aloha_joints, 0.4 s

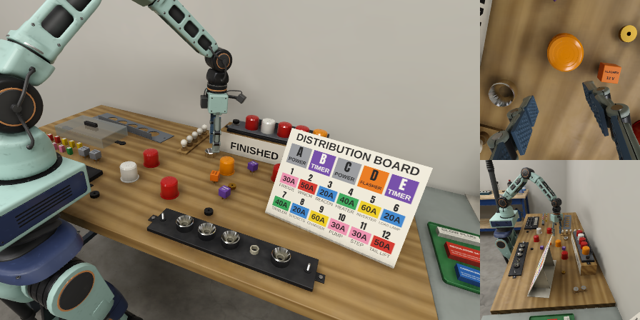R joints 10 42 -21 92 19 50 18, 516 -227 111, -1 1 -100, -83 -56 1, 62. Torso joints 435. Base. Camera -302 -611 558, 82 29 -49, 37 -93 8
[0.174, 0.737, -0.372, 1.610, 0.325, 0.870, 0.308, 0.45, 0.435, 0.000, 0.000, 0.000]

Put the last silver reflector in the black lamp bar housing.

[0.101, 0.910, -0.342, 1.391, 0.348, 0.905, 0.443, 0.45, 0.435, 0.000, 0.000, 0.000]
